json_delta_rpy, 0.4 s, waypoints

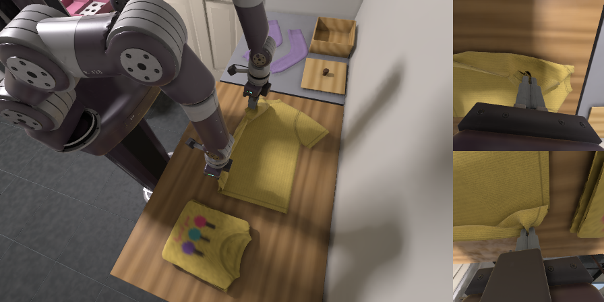R 361 -90 71, -18 6 -98, 1 -100 -6, 4. L 414 186 124, -9 0 -100, 20 98 -2, 4. Base. Camera 534 -334 728, -22 44 -87, 94 33 -7

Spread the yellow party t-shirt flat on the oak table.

{"right": {"position": {"x": 0.1, "y": 0.0, "z": 0.0}, "grip": 0.03}, "left": {"position": {"x": -1.4, "y": 0.4, "z": 1.1}, "grip": 0.03}, "base": {"forward": -0.1, "left": -0.1, "turn_left": 0.0}}
